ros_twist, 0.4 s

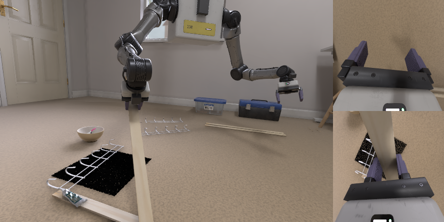R 433 -426 293, -65 -3 -76, -4 100 -1, 36. L 378 447 312, 49 -20 -85, -67 -70 -23, 94. Base. Camera 1124 -494 412, -94 28 -20, 28 96 5

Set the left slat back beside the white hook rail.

right_twist: {linear: {x: -0.012, y: 0.011, z: 0.001}, angular: {x: 0.00, y: 0.00, z: 0.00}}
right_gripper: {position: 0.001}
left_twist: {linear: {x: 0.000, y: 0.000, z: 0.000}, angular: {x: 0.00, y: 0.00, z: 0.00}}
left_gripper: {position: 0.094}
cmd_vel: {linear: {x: 0.000, y: 0.000}, angular: {z: 0.000}}
